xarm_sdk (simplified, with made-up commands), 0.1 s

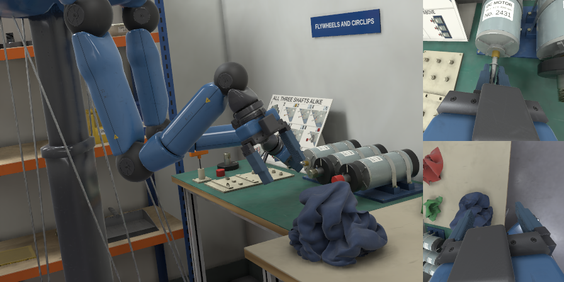R 506 -306 260, 43 -9 -90, -65 -72 -24, 94. L 499 450 77, 47 56 -68, 56 -79 -26, 20. Camera 595 -1547 562, -19 97 -18, 98 17 -11
right.set_servo_cartesian([506.3, -305.9, 259.7, -165.2, -21.7, -47.7])
right.set_gripper_position(850)
left.set_servo_cartesian([499.0, 450.0, 77.0, -159.0, -43.3, 20.7])
left.set_gripper_position(178)

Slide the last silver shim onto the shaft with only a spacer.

right.set_servo_cartesian([506.0, -306.2, 259.7, -165.2, -21.7, -47.7])
left.set_servo_cartesian([510.7, 458.0, 77.7, -159.1, -43.3, 20.6])
left.set_gripper_position(134)
